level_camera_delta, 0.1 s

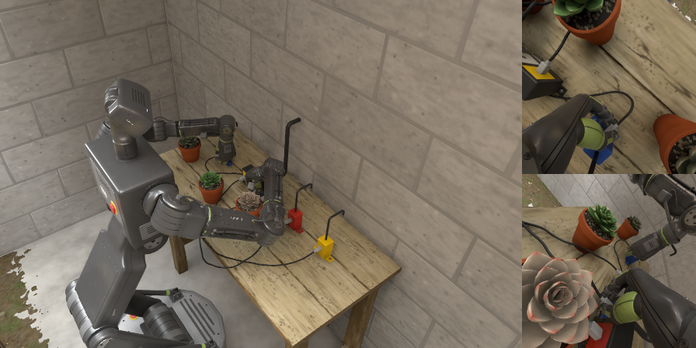R -11 1215 1303, 11 99 12, -71 -1 70, 8, tips 17 38 125, 25 59 127, 7 61 127, -10 43 56, -22 42 51. L -183 1219 1538, -36 66 67, -28 -76 59, 8, tips 15 -36 125, 24 -58 127, 8 -60 127, -10 -43 56, -22 -41 51. Base. Camera 1276, 1 65 76, 100 -1 0

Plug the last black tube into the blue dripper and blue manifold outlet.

R497501499500500500492t500520492i496485494m499487494r500500500l500500500 L499502498500500500492t502478491i496515494m498514494r500500500l500500500 B500500500
